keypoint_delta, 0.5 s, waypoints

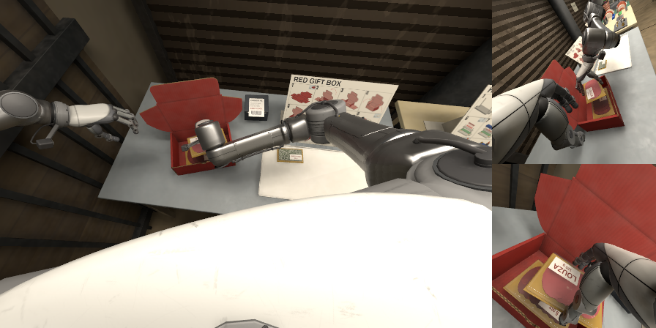R -169 681 417, -5 100 1, -34 -3 94, 96, tips 9 -5 134, 25 107 136, 6 106 136, -11 106 131. L -402 527 351, 12 99 7, -84 14 -52, 49, tips 13 -18 134, 25 -84 135, 6 -84 135, -12 -84 131. Base. Head -14 65. Camera 807, 0 91 42, 100 0 0

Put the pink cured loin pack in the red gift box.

R467565503485499513514500490t498521502i499492502m500493500r501496501 L501500500496501498503499503t500500500i500500500m500500500 B501500500
